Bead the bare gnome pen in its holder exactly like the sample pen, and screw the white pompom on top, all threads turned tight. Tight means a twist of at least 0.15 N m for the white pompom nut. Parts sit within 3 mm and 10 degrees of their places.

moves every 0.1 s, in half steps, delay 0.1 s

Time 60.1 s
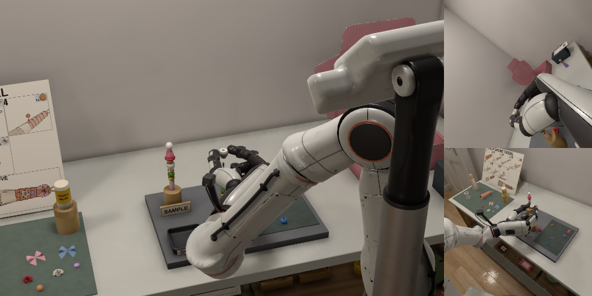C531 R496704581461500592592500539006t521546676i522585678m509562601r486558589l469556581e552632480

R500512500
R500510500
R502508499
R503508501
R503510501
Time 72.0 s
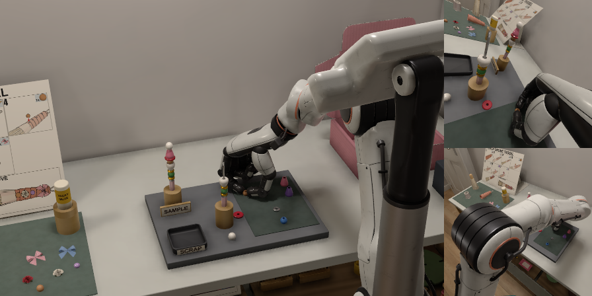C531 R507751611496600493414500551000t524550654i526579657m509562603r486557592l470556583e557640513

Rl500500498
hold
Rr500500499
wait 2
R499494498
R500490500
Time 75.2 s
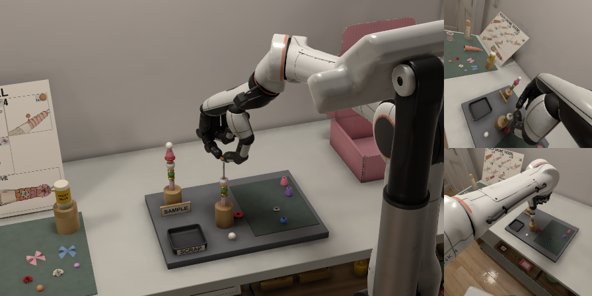C531 R495710584494600494427500568000t524551654i526579657m509562600r486558589l470556580e563631474

R500508500
R502508499
R502512499
R502516499
R501520497
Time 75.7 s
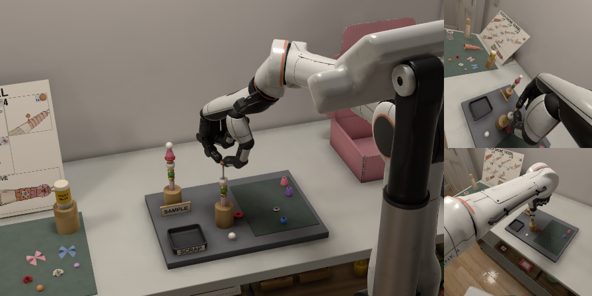C531 R495712584494600494427500568000t524551654i526579657m509562600r486558589l470556580e563631475

R501524497
R500528500
R500526500
R502522499t501501500i500499500
R502512499
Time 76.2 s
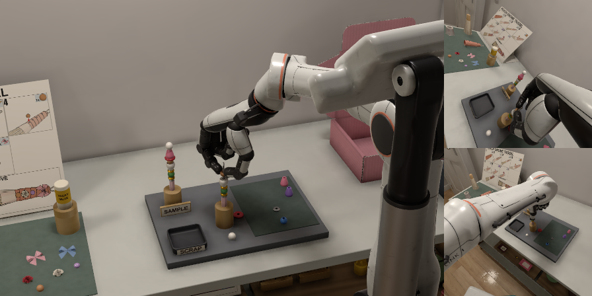C531 R495720584494600493427500568000t524551654i526579657m509562600r486558589l470556580e563631476

Rt500499500i500501500
Rt500498500i500502500
Rt500497500i500503500
Rt500497500i500503500
Rt500497500i499505500m500500502r500500502l500500502
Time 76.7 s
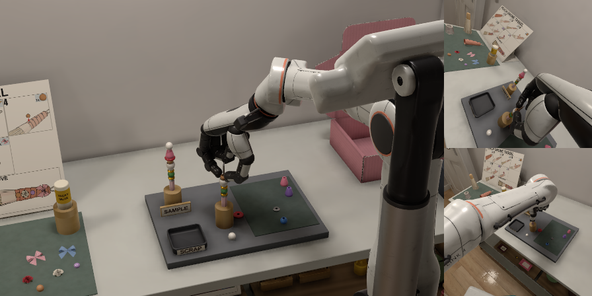C531 R495721584494600494427500568001t524549655i526581657m509562600r486558589l470556580e563631476

Rt500499500m500500503r500500503
Rl500500502
Rm500500503r500500503l501500502
Rr500499502l501500502
hold
Rl500500501
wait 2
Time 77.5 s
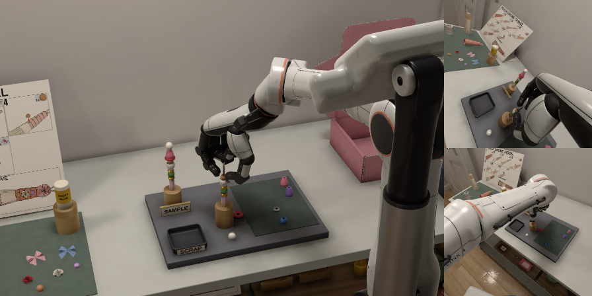C531 R495721584494600494427500568006t524547655i525586657m509562605r486557593l470556584e563631476

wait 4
R511502510504508498500t500495500i499505500
R521508519505516496500t500489500i499511499
R528524523506520493500t499488500i498512499
R530538524508522492500
R523550518506518493500
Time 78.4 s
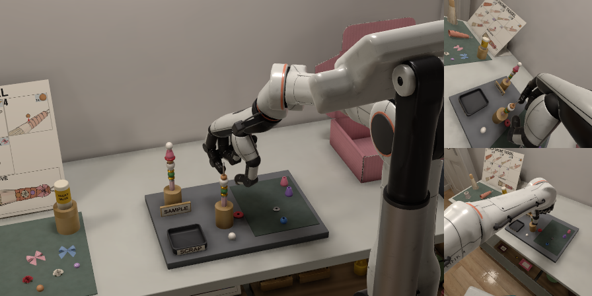C531 R500725589497600497436500577022t524536655i524598656m509562605r486557593l470556584e563631476

R516556512504512494500
R510556507503506497500
R505544502
R504524498502502499500
hold
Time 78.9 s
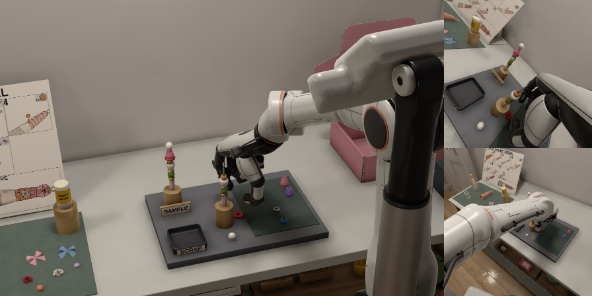C531 R503739591500600499442501582025t523534655i523599656m509562605r486557593l470556584e561631480

hold
hold
R500510500t501506500i500497500
R500520500t501508500i501492500
R500526500i501495500
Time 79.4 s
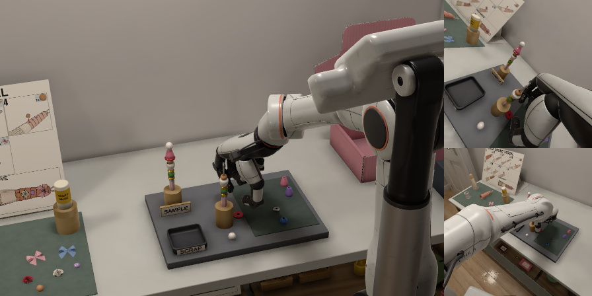C531 R503740591500600500443500582021t524537655i524598656m509562605r486557593l470556584e561631481

R500524500t500502500i500495500
R501524497i500496500
R501524497t501500500
R502522499t500502500
R502520499t500500499
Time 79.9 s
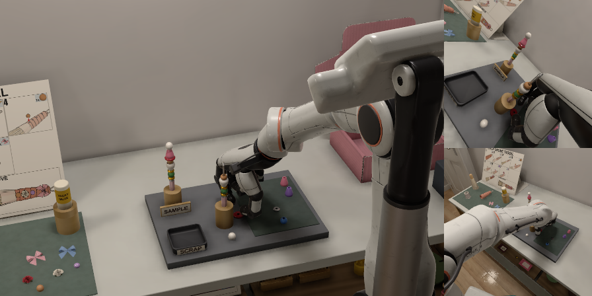C531 R503748591500600500443500582013t524541655i525590656m509562605r486557593l470556584e559632484

R502514499t500500499i500498499m500500498r500501498l501500498
R500510500i500499500m499500500r500500501l501500500
R500508500t500501500i500499500m500500499r500500499l500500499
R501508497t500502501i500501501m500500502r500500501l500500501
Rt500502500i500499500m500499500r500500499
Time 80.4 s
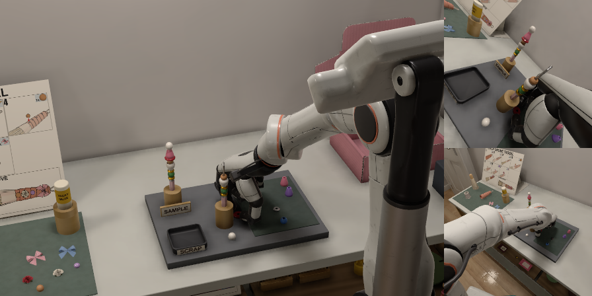C531 R503751592500600500443500582012t524542654i525589656m509562604r486557593l470556584e558632486

Rt500501500i500501500m500500501r500500501
hold
Rt500504500i501495500
Ri500495500
Rt500504500i500495500
Rt500503500i500495500
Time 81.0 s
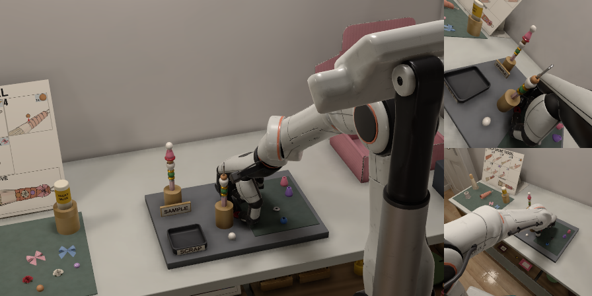C531 R503752591500600500443500582005t525547654i525585657m509562605r486557594l470556584e558632486

Ri501495500
Rt500499499i500499499m500500499r499500499
Rm500500497r499500497l500500498
R500500500m500500496l500500497
Rt500503500i500498500r500501497
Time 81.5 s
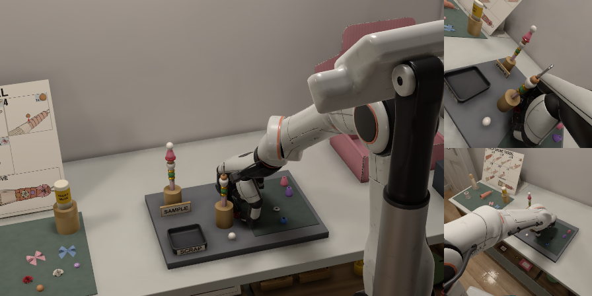C531 R503752591500600500443500582005t524546654i525584656m509562603r486557592l470556583e558632486

Rm500500498r500501498l501500498
R502498499t500502500r500501498
R502498499
hold
hold
R502494499
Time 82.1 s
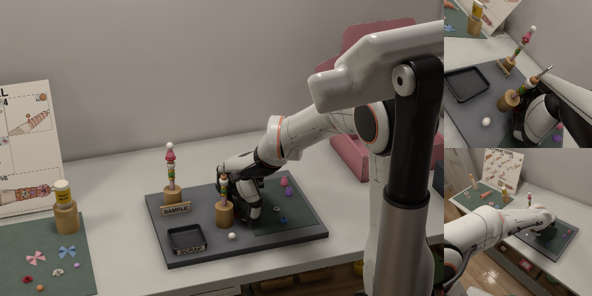C531 R503752591500600500443500582005t524547655i525584657m509562600r486558589l470556581e558632487

R502490499
R500484500
R500476500
R502462499
R502446499
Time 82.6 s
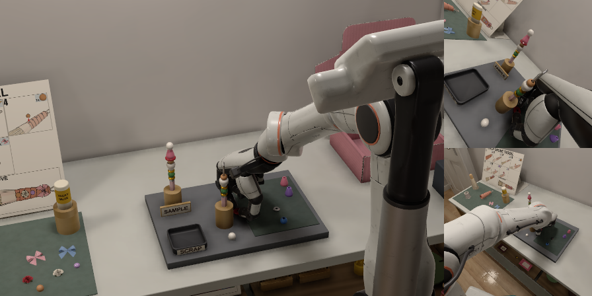C531 R503748591500600500443500582005t524547655i525584657m509562600r486558589l470556581e559632485

R500430500
R500416500
R500404500500498500500
R499400498500496500500
R495402493497488499500
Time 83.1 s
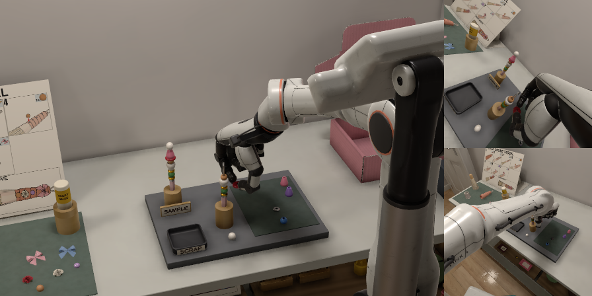C531 R503728591500600501443499582005t524547655i525584657m509562600r486558589l470556581e563631476

R488408488497480499500
R482428484500472500500
R480454480500466500500
R480478480498466501500
R481494482496470502500
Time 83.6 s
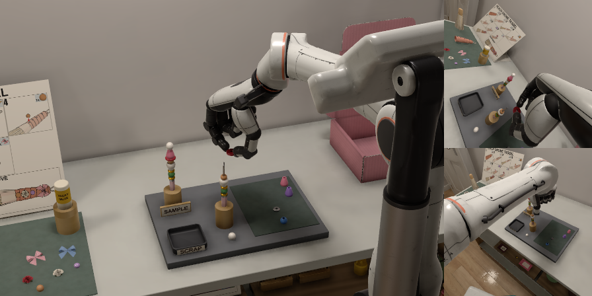C531 R499707588501600502427499568005t524547655i525584657m509562600r486558589l470556581e564631473

R485504485496474502500
R488508488498480501500
R492506492498490501500
R498502496
hold
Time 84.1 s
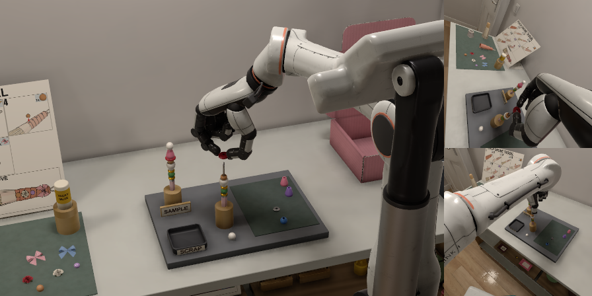C531 R495707584501600501414500552005t524547655i525584657m509562600r486558589l470556581e563631475

hold
R499506498
R501512497
R501514497
R502510499
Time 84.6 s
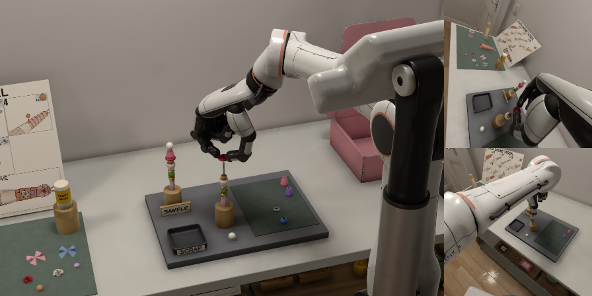C531 R495709584500600500414500552005t524547655i525584657m509562600r486558589l470556581e563631476

R500508500
R500508500
R502510499
R502512499
R502518499
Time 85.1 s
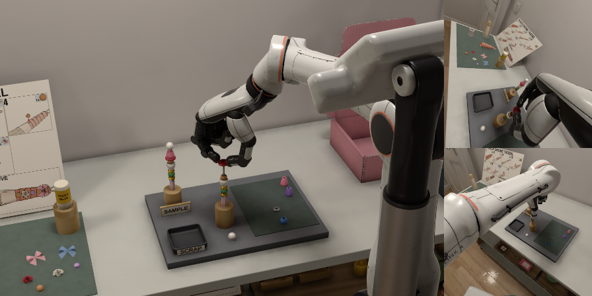C531 R495712584500600500414500552005t524547655i525584657m509562600r486558589l470556581e563631476

R501524497
R502526499
R500524500
R500516500
hold
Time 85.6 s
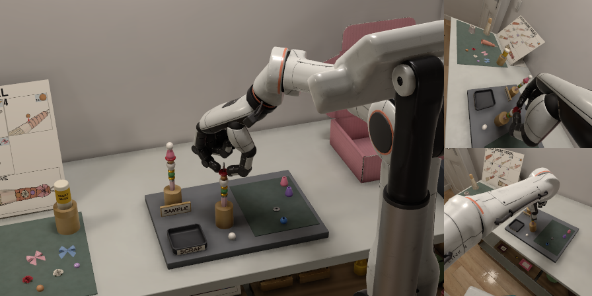C531 R495718584500600500414500552005t524547655i525584657m509562600r486558589l470556581e562631477

hold
Rm500500499
Rt501498503i499503505
Rt500482517i496525519m499500501r500500501
Rt501462523i494550521m499500503r500500502l500500501
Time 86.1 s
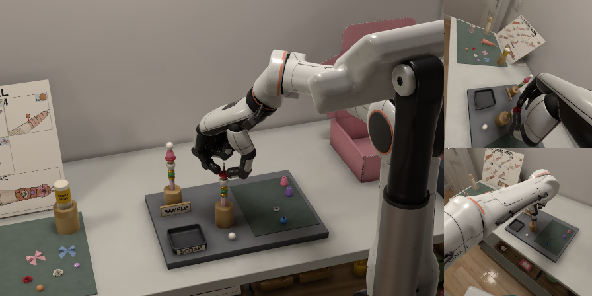C531 R495719584500600500414500552005t524546655i525584658m509562600r486558589l470556581e562631478

Rt497447516i495552512r500500503l500500503
Rt500461505i501533501m500500504r500500503
Rt498477498i503513498r500500503l500500502
Rt498490497i502507498l501500502
Rm500500501
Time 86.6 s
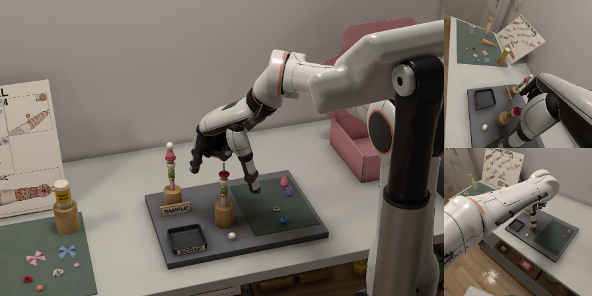C531 R495719584500600500414500552092t524489677i521643678m509562604r486557593l469556583e562631478

hold
R505500502t500508501i500493501
R510502507500498500500t500514501i500488501
R515502513t500516501i500489500
R516504517500498500500t500513500i500493499
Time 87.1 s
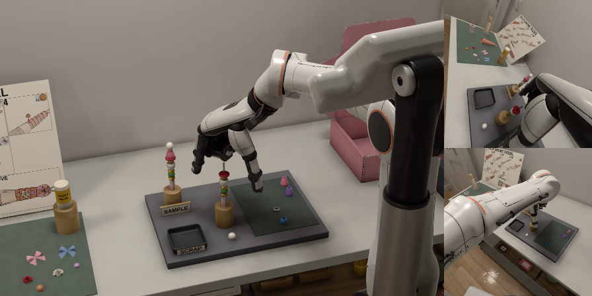C531 R496719585500600500414500551086t521493676i521638679m509562605r486558594l470556585e562631478

R519506518500498500500t500513500i500492499
R521506517500498500500t500514500i500488500
R521504519500498500500t500513500i500488500
R522506521500498500500t500511500i500488500
R523508523500498500500t500510500i500488500
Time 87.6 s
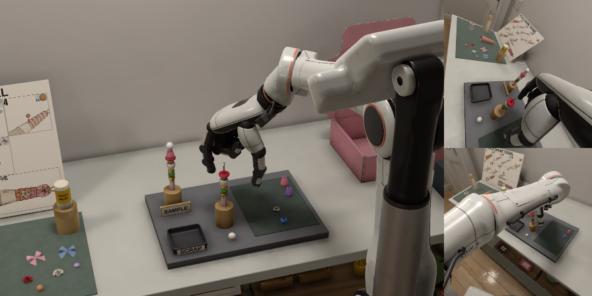C531 R501721590500600500413500550056t521515677i522621678m509562605r486558594l470556585e561631482

R526506524500498500500t500509500i500488500
R526506524500496500500t500509500i500488500
R526508524t500509500i500489500
R524508524500498500500t500508500i500495500
R524508524t500503500i500496500
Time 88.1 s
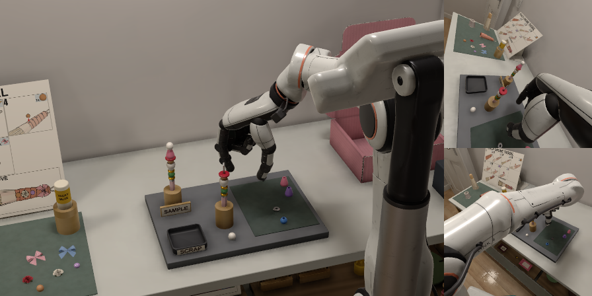C531 R507723597500600500412500547032t521529677i522603678m509562605r486558594l470556585e560632488

R526506524500498500500t500499500i499499500
R526508524500496500500t501500500i500496500m500500498r500500498l500500498
R524506524t500501500i499498500m500500501r500499500l500499500
R525508522502498499500t500503500i500497500m500500499r500500499l500500499
R526506524502498499500t500503500i500497500m500500498r500500498l500500498
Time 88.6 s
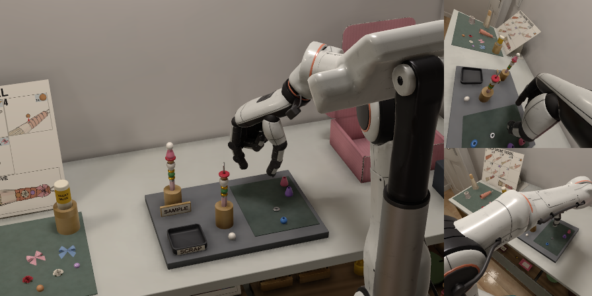C531 R514726604500600500411500545026t522532677i522599678m509562604r486557593l470556584e560634496

R526508524500498500500t500501500i500499500m500500501r500500501l500500501
R526508524500498500500i500501500
R523508523500496500500l501500502
R523508523
R522508521
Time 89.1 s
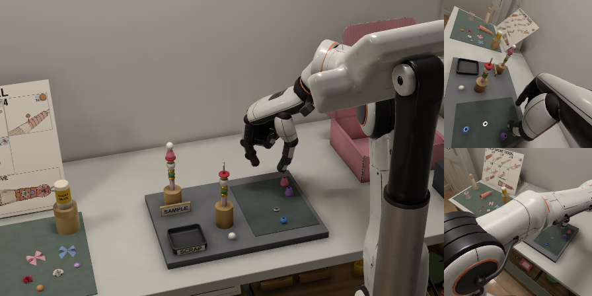C531 R521728611500600500409500542024t522534677i522599678m509561605r486557594l469555585e561636503

R521506519502498499500
R521506517
R518506516500498500500
R515506515
R515506513500498500500
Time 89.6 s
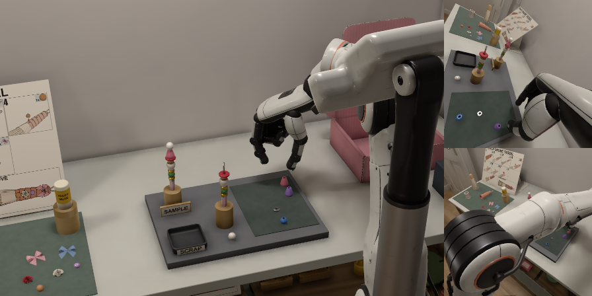C531 R527730617500600500409500540024t522534677i522599678m509561605r486557594l470555585e562638509

R514506511
R514506511
R511506510
R507506506
hold
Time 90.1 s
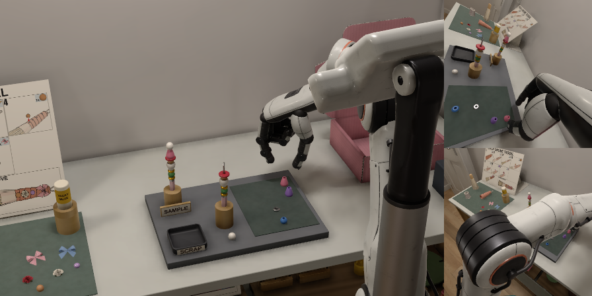C531 R530732620500600500408500540024t522534677i522599678m509561605r486557594l470555585e563640513

hold
hold
R501498497
R501498497500498500500
R501496497
hold
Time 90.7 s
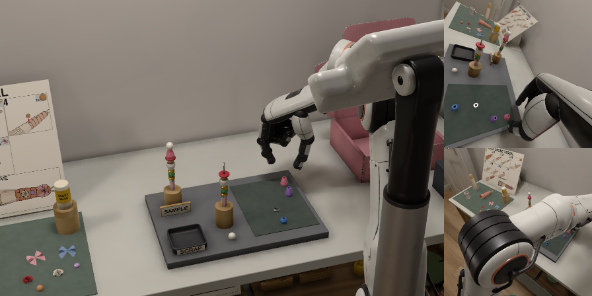C531 R530733621500600500408500539024t522534677i522599678m509561605r486557594l470555585e564640513

R501498497
hold
hold
R501508497t500503500i500496500
R500518496t500505500i500494500
R500524496i500494500
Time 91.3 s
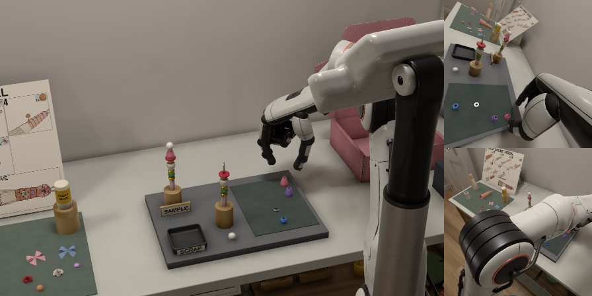C531 R531734620500600500408500539022t522536677i522598678m509561605r486557594l470555585e564640514

R499524498t500504500i500494500
R499524498t500504500i500494500
R501522497t500504500
R501520497t499500500i500497499
R501518497t500502500i500497499m500500498r500500498l500500498
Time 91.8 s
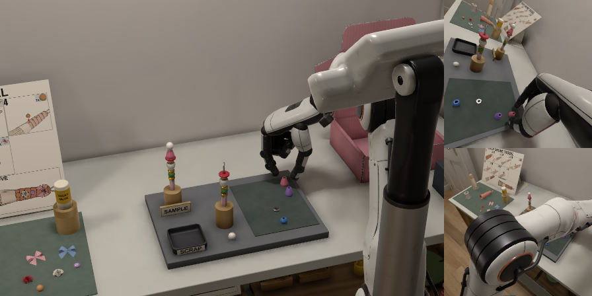C531 R531741620500600500408500539011t522542677i522589679m509561606r486557594l470555585e564641516

R502514499i499500500m500501500r499500500l500500499
R500510500t500502500r499500500l501500500
R499508498m500500501r500500501l500500501
R501506497
R501502497
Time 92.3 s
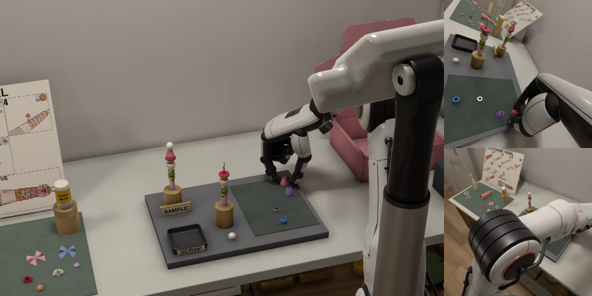C531 R531745620500600500408500539010t522544677i522589678m509562605r486557594l470555585e564642517

hold
hold
Rt500505500i501494500
hold
Rt500505500i501493500
Rt500505500i501494500
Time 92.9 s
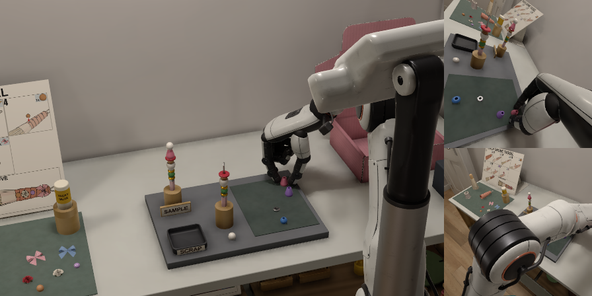C531 R531745620500600500408500539003t522548677i523583679m509562605r486557594l469555585e564642517

Rt500505500i501494500
Rt500502499i501496499
Ri500497498m500500497r500501497l501500498
Rm500500496l501501497
Rm500500496r500501496l501501497
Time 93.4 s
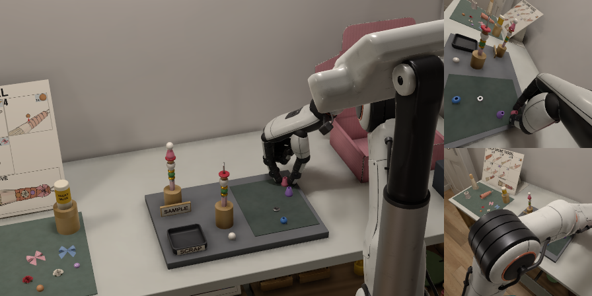C531 R531745620500600500408500539001t522548677i523581678m509562604r486557592l470556584e564642517

Rm500500497l500500498
hold
R499496498
R499492498
R501486497
R501480497
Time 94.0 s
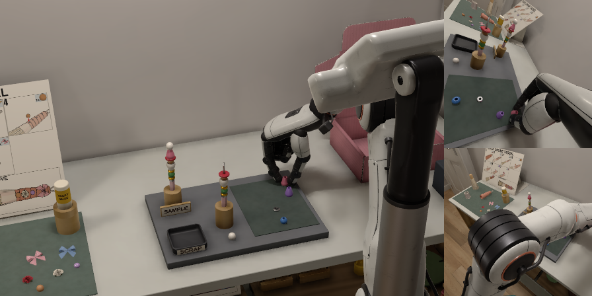C531 R530744620500600500408500539001t522548677i523581678m509562600r486558589l469556581e563642517

R498468495500498500500
R490454487500496500500
R478442475500490500500
R463434462500482500500
R455428452500478500500
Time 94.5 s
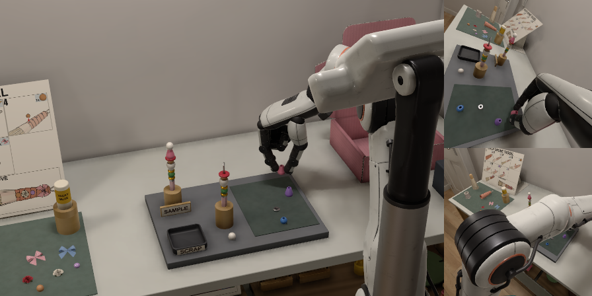C531 R527733617500600500406500533001t522548677i523581678m509562600r486558589l469556581e563640512

R451428448499476498500
R446428443497474499500
R443430440498472501500
R445434439498472501500
R442436438496472502500
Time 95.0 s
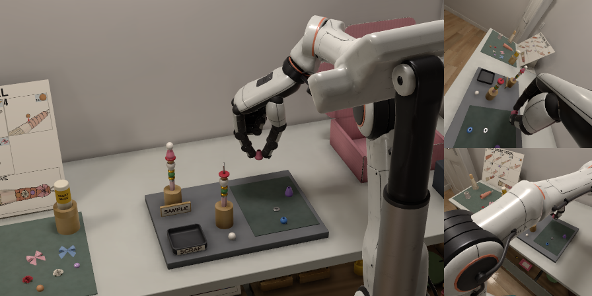C531 R513714601500600502400500510001t522548677i523581678m509562600r486558589l469556581e560636502

R441442436496472502500
R443450440498472501500
R450466446496476500500
R459488457496480500500
R474500472498486501500
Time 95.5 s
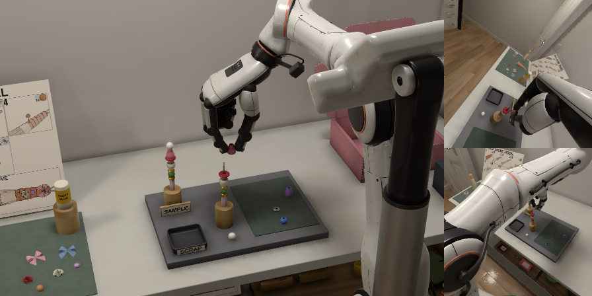C531 R498701586501600501401501486001t522548677i523581678m509562600r486558589l469556581e558634496

R489502485
hold
hold
hold
hold
